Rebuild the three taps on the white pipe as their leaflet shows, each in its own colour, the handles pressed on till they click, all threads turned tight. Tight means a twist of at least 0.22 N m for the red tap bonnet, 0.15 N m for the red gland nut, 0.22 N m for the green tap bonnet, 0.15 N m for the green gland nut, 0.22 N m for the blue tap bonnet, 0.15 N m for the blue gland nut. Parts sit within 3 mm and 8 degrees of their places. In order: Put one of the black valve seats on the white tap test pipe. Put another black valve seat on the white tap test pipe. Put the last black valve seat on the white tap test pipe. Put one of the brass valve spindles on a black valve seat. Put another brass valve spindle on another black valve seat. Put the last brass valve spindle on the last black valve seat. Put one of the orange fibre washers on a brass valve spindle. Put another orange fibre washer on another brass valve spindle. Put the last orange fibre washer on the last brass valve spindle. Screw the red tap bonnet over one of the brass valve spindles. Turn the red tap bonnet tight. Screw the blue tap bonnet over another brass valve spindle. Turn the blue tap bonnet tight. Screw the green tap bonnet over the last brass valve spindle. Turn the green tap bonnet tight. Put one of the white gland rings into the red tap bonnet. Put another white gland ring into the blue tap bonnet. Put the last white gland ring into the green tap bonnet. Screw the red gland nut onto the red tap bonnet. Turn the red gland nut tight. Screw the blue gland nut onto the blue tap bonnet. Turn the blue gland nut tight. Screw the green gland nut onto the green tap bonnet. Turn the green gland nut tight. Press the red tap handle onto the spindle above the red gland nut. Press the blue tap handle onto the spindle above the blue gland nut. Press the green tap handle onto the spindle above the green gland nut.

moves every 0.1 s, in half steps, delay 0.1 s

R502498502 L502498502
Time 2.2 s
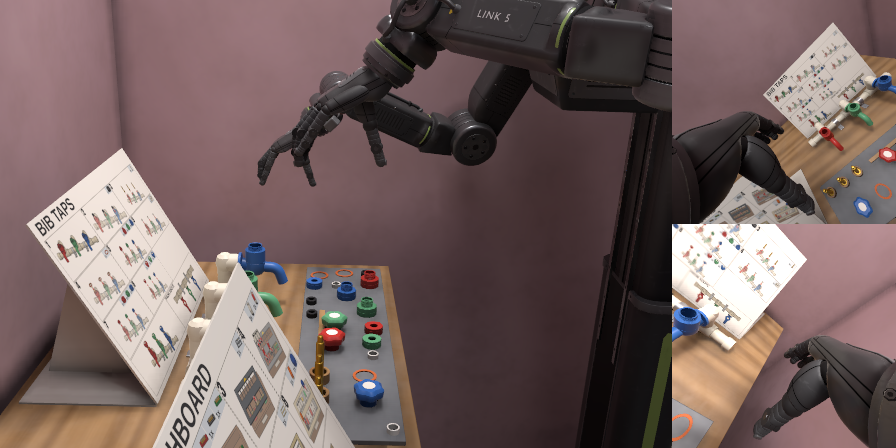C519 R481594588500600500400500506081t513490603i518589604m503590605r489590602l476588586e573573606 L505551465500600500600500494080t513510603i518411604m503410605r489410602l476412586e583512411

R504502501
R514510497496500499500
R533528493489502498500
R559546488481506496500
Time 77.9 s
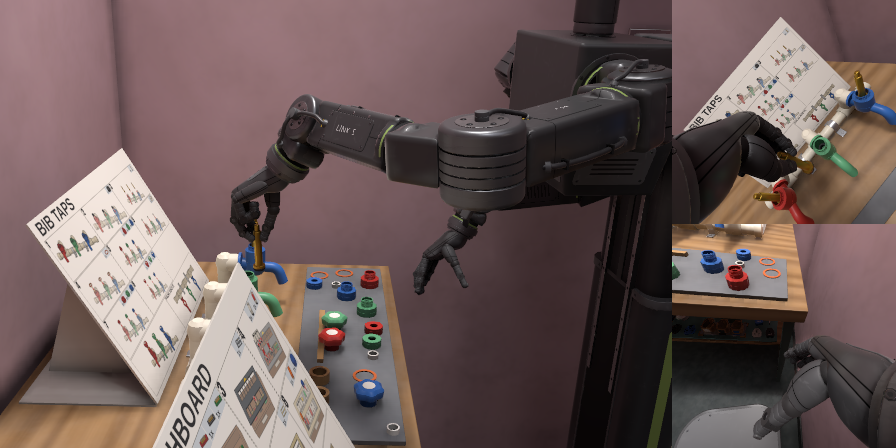C519 R560646582508584447412531536081t513490603i518589604m503590605r489590602l476588586e651587598 L474591505502600501598498478003t512470605i521455605m506452605r492464547l482465543e542544439

L479512539500492500500
L490510520
L498504509500498502500
L501500504
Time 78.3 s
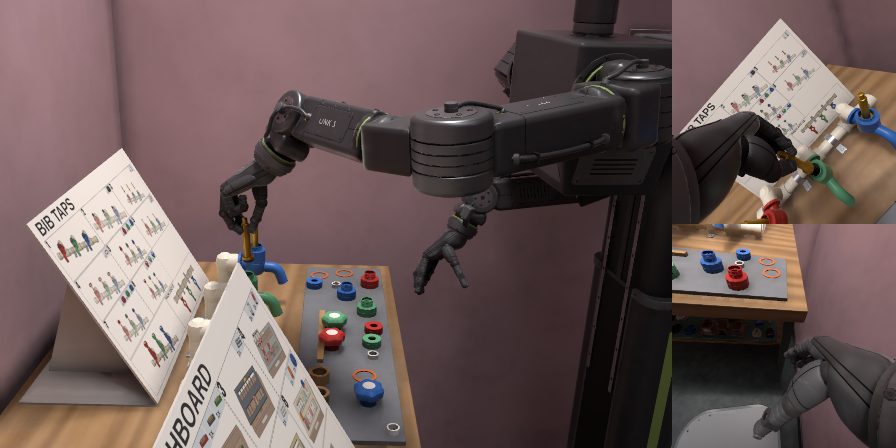C519 R560646582508584447412531536081t513490603i518589604m503590605r489590602l476588586e651587598 L469592513503600501599498484003t512470604i521455605m506452605r492464547l482465543e537544448

hold
hold
hold
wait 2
L504498497
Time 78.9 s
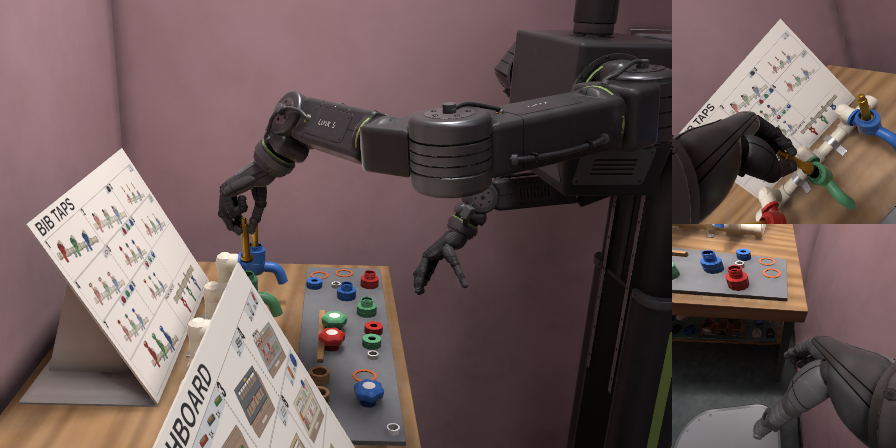C519 R560646582508584447412531536081t513490603i518589604m503590605r489590602l476588586e651587598 L469592514502600501599498484003t512470604i521455605m506452605r492464547l482465543e537544448

hold
hold
hold
L502510500498500502500
L502522500497500505500
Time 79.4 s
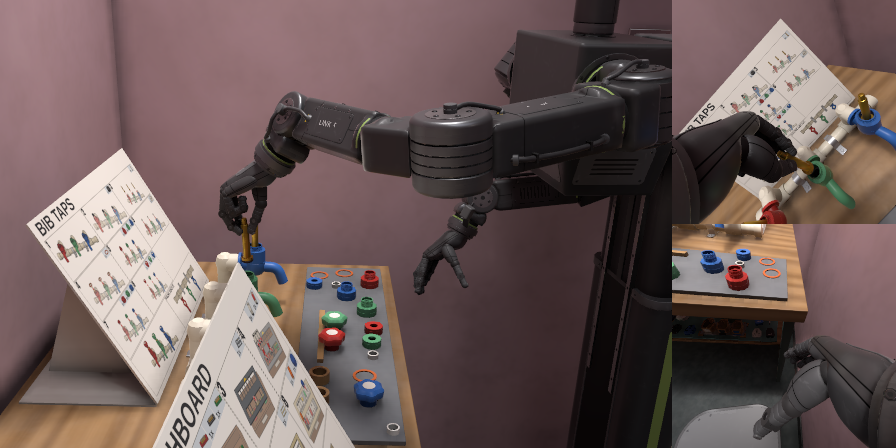C519 R560646582508584447412531536081t513490603i518589604m503590605r489590602l476588586e651587598 L469592513502600501599498484003t512470604i521455605m506452605r492464547l482465543e537544448

L502534500
L502540500
L502538500498500502500
L504534499
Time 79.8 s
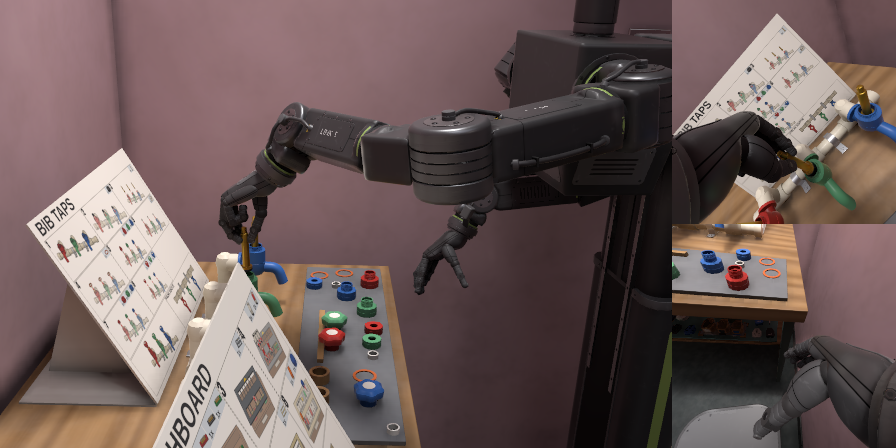C519 R560646582508584447412531536081t513490603i518589604m503590605r489590602l476588586e651587598 L469597513500600500599500484003t512470604i521455605m506452605r492464547l482465543e537547448

L504524499
L502518500
Lt504488496
hold
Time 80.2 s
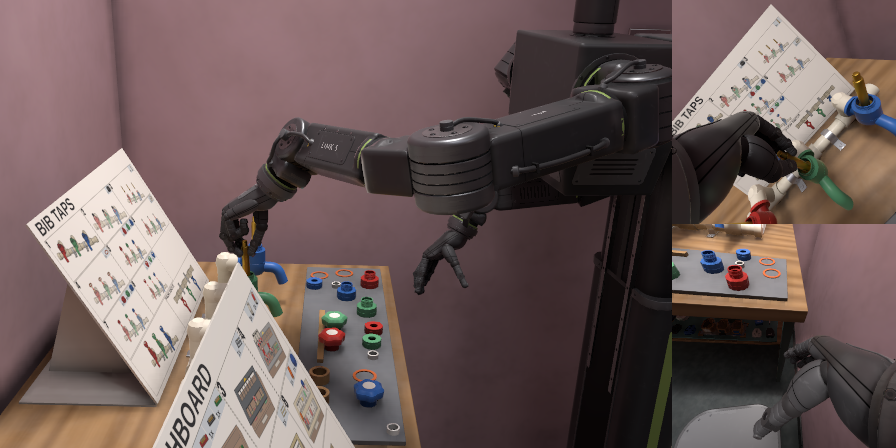C519 R560646582508584447412531536081t513490603i518589604m503590605r489590602l476588586e651587598 L469602513499600499599500484003t512470604i521455605m506452605r492464547l482465543e537549449

hold
hold
Lt501494498i499504499m500503499
Lt499500500i500501500m500500501
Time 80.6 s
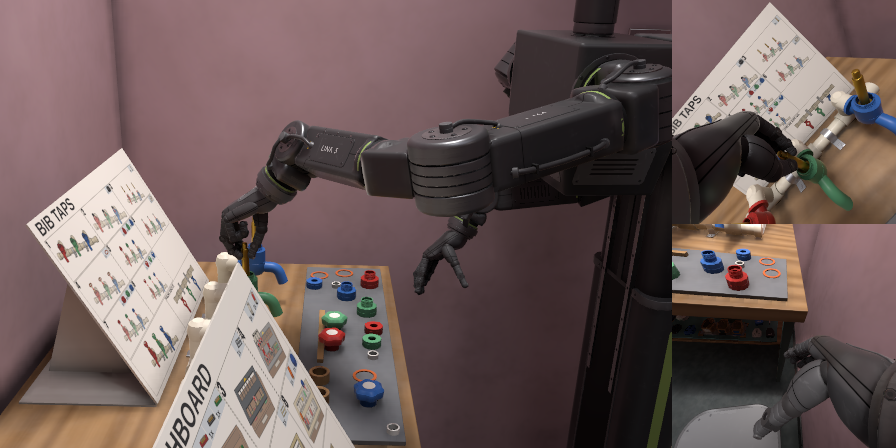C519 R560646582508584447412531536081t513490603i518589604m503590605r489590602l476588586e651587598 L469602513499600499599500484003t513470604i521455606m506453605r492464547l482465543e537550449

Lt500501500i500499500m500499500
Lt500501500i500498500m500498500
Lt500502499i500497499m500497499
Lt500502500i500497500m500497500
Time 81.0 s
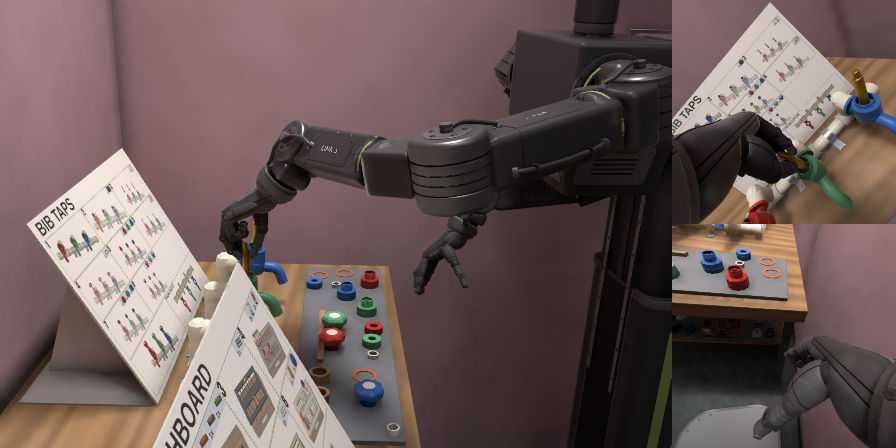C519 R560646582508584447412531536081t513490603i518589604m503590605r489590602l476588586e651587598 L469602513499600499599500484007t513472605i521453606m506451605r492464547l482465543e537550449

L502490502t500507500i499490500m500492500r500502502l500500501
L502478502i499491500m500494500r500501502l501502504
L502464500502500500500r500502505l500501503
L502456500t500501500i499498500r500500504
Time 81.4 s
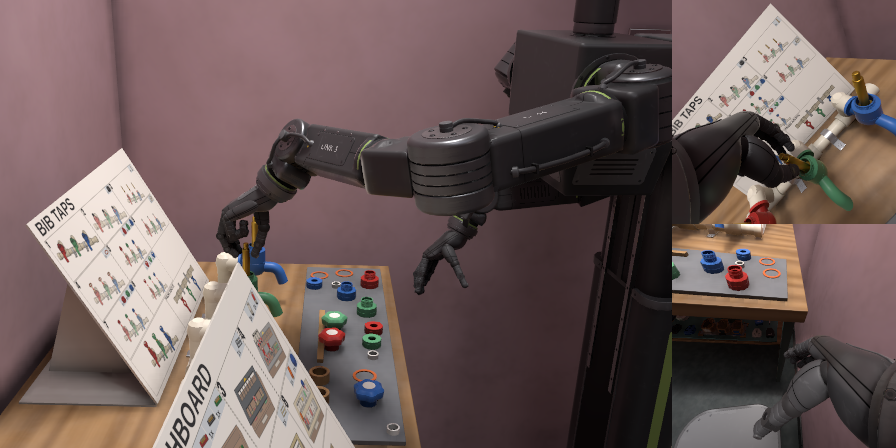C519 R560646582508584447412531536081t513490603i518589604m503590605r489590602l476588586e651587598 L469601513499600499599500484019t513477605i521445606m506445605r492465549l482466544e537549449

L502458500r500501503l500500501
L502466502r500500502l500500501e498478498
L502480500r500500502
L502490500r500500502l500500501
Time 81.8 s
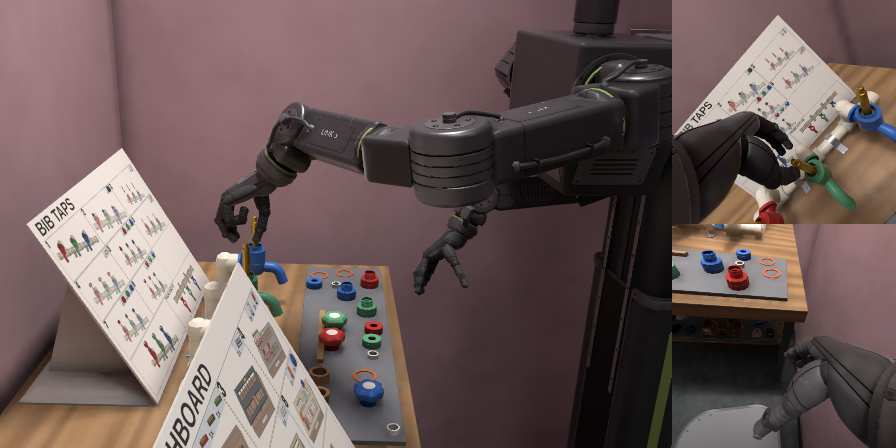C519 R560646582508584447412531536081t513490603i518589604m503590605r489590602l476588586e651587598 L469595513500600500599500484022t513478605i520443606m506443605r492466553l482467547e537546448

Ll500500501
Lr500500501l500500501
Ll501501502
Ll501501502
Lt500501500i500498500
Lt500508501i499490501m499506497
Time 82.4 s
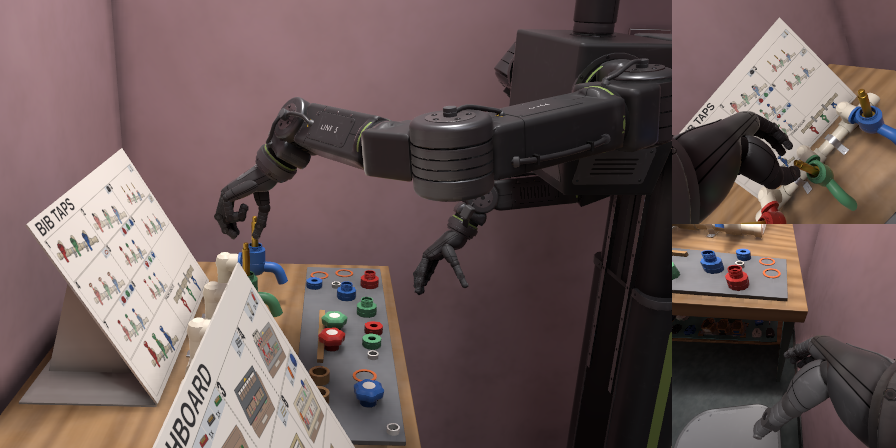C519 R560646582508584447412531536081t513490603i518589604m503590605r489590602l476588586e651587598 L469594513500600500599500484022t513478605i520443606m506443605r492466555l482467549e537545448

Lt500519501i497479501m498516482
Lt500527499i495474499m499520466
Lt500525498i494478497m501512464
Li496487497m502504476
